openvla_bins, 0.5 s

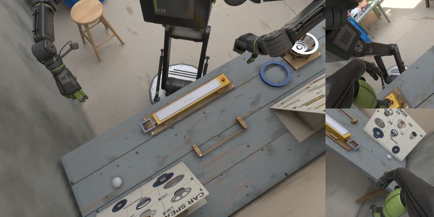R -355 -69 918, 9 36 93, 50 79 -36, 42, tips 15 18 124, 23 75 125, 6 75 125, -10 41 66, -21 39 60. L 335 -220 854, 7 37 93, 38 85 -37, 52, tips 15 -13 124, 24 -80 125, 6 -81 125, -10 -40 66, -22 -39 60. Base. Camera 951, -8 -37 -93

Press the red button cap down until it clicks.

done
